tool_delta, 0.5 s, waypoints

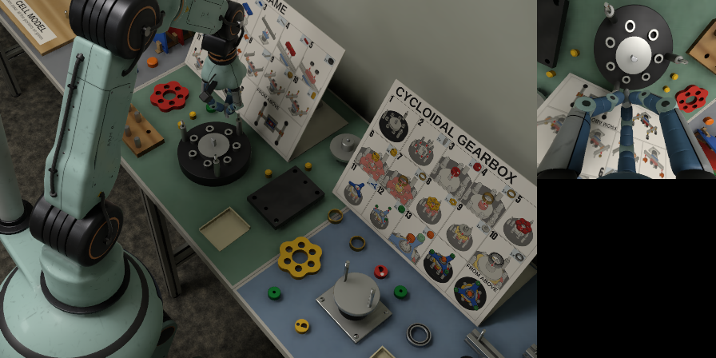R -96 1132 1031, 0 100 0, -62 0 78, 9, tips 0 -12 146, 10 6 146, -11 7 146. Base. Camera 1265, 0 81 59, 100 0 0

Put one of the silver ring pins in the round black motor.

R500499540500500500491t500510495i488493493m512493493 B500500500
